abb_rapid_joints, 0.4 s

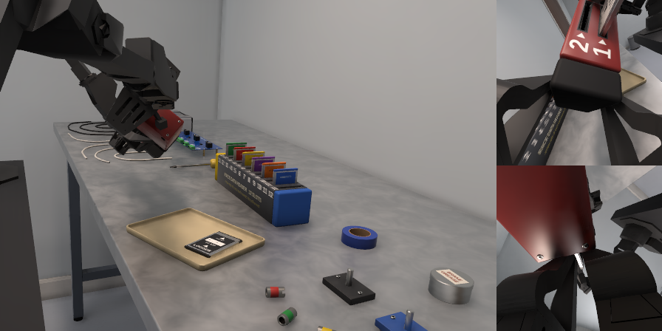R joints 55 35 68 83 34 -138, 360 145 209, 1 97 -26, -69 -18 -70, 5. L joints 15 18 126 113 72 -11, 426 190 143, 24 -97 -2, -69 -16 -70, 48. Camera 158 -710 326, 45 85 -25, 89 -45 6
T_ROB_R: MoveAbsJ [54.5,35.1,68.2,82.8,33.9,-138.3], vmax, fine, tool0;
T_ROB_R: g_MoveTo 4.6;
T_ROB_L: MoveAbsJ [14.6,17.5,125.7,112.9,72.1,-11.1], vmax, fine, tool0;
T_ROB_L: g_MoveTo 48.3;

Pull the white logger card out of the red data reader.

T_ROB_R: MoveAbsJ [54.0,35.6,68.2,85.6,36.1,-140.7], vmax, fine, tool0;
T_ROB_R: g_MoveTo 0.0;
T_ROB_L: MoveAbsJ [14.7,17.5,125.7,112.9,72.0,-11.0], vmax, fine, tool0;
T_ROB_L: g_MoveTo 37.9;
